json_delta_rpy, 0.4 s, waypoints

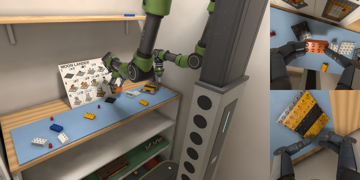R 483 -226 74, 32 -3 -95, 91 -25 32, 14, tips 0 -16 129, 12 15 131, -12 15 131. L 530 102 97, 0 1 -100, 16 -99 -1, 44, tips 0 31 129, 12 -30 131, -12 -30 131. Base. Camera -391 725 626, 68 -58 -44, -64 -77 3

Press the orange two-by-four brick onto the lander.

{"right": {"position": {"x": -57.0, "y": -2.7, "z": -0.6}, "rotation": {"roll": -8.5, "pitch": 5.2, "yaw": 40.4}, "grip": 0.12, "thumb": {"thumb_x": 0.0, "thumb_y": -0.8, "thumb_z": 0.7}, "index": {"index_x": 0.0, "index_y": 0.4, "index_z": 0.4}, "middle": {"middle_x": 0.0, "middle_y": -0.4, "middle_z": 0.0}}, "left": {"position": {"x": -19.3, "y": -150.6, "z": -1.6}, "rotation": {"roll": -0.4, "pitch": -0.1, "yaw": 6.7}, "grip": 0.23, "thumb": {"thumb_x": 0.0, "thumb_y": -7.8, "thumb_z": -2.8}, "index": {"index_x": 0.0, "index_y": 6.0, "index_z": -2.0}, "middle": {"middle_x": 0.0, "middle_y": 6.0, "middle_z": -2.0}}, "base": {"forward": 0.0, "left": -0.2, "turn_left": 0.0}}
